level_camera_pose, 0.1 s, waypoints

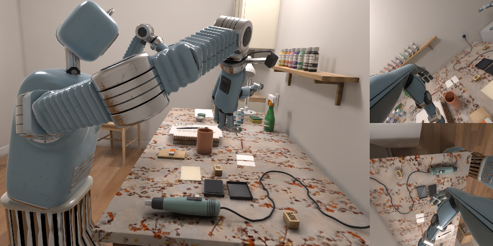R 179 145 766, 70 18 69, -37 92 13, 108, tips 16 23 126, 25 155 127, 7 155 127, -11 156 122, -28 156 103. L -19 107 1247, 0 100 0, -100 0 8, 108, tips 16 -23 126, 25 -155 127, 7 -155 127, -11 -156 122, -28 -156 103. Camera 460, 1 25 97, 100 -4 0
R545536441570518569463592513108t500500500i500500500m500500500r500500500l500500500 L495527562500600500400500508108t500500500i500500500m500500500r500500500l500500500

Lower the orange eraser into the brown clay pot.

R544538440577524559452582530108
